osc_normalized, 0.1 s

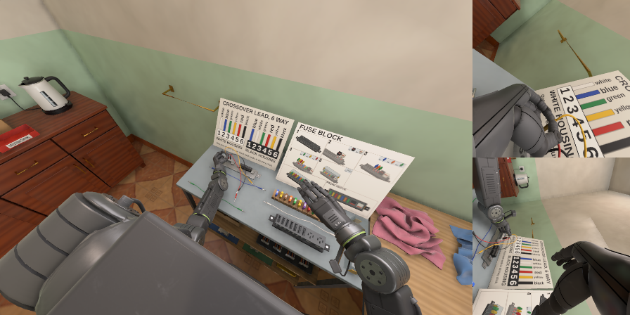R 418 -65 243, 73 27 -63, 11 86 50, 81, tips 13 -10 103, 18 89 104, 3 90 105, -11 90 102, -24 88 86. L 584 355 75, 99 -14 9, -16 -96 23, 0, tips 15 -33 90, 16 -45 91, 6 -38 53, -9 -36 47, -19 -35 43. Base. Head 29 50. Camera 120 37 699, 56 31 -77, 48 -88 0

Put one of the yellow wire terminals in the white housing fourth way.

[0.000, 0.000, 0.000, 0.000, 0.000, 0.000, -1.00, 0.000, 0.000, 0.000, 0.000, 0.000, 0.000, 0.000, 0.000, 0.000, 0.000, 0.000, 0.000, 0.000, 0.000, 0.000, 0.000, 0.000, 0.000, 0.000, 0.000, 0.000, 0.99, 0.000, 0.000, 0.000, 0.000, 0.000, 0.000, 0.000, 0.000, 0.000, 0.000, 0.000, 0.000, 0.000, 0.000, 0.000, 0.000, 0.000, 0.000, 0.000, 0.000]
